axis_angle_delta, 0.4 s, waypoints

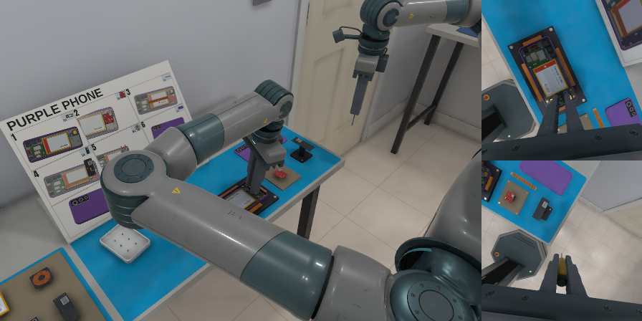R 460 -287 1000, 0 0 -100, 36 -93 0, 14. L 529 49 886, 11 7 -99, 95 -31 9, 13. Base. Camera 83 537 1545, 53 -53 -66, -70 -71 0

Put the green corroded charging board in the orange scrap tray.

right gripper: 0.0
left position: 0.0 -0.1 -0.9; rotation: -0.20 0.47 -0.86 0.1
base: 0.0 0.0 0.0
